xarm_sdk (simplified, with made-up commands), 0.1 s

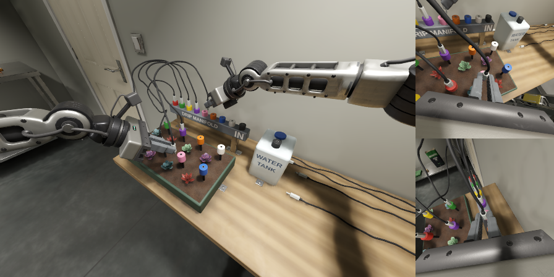R 628 -6 186, 54 54 -65, 71 -71 0, 12. L 420 109 156, 32 -69 -64, -91 -42 0, 12. Base. Head 0 40. Camera 125 0 437, 77 0 -64, 0 -100 0
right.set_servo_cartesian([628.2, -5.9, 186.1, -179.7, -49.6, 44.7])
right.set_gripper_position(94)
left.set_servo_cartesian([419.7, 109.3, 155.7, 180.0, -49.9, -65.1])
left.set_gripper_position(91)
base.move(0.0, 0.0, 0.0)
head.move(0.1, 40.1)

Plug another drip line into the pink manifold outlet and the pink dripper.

right.set_servo_cartesian([639.0, 3.3, 180.8, -179.8, -49.6, 44.7])
right.set_gripper_position(1)
left.set_servo_cartesian([425.8, 96.7, 151.0, 180.1, -50.0, -65.1])
left.set_gripper_position(0)
head.move(0.2, 40.1)
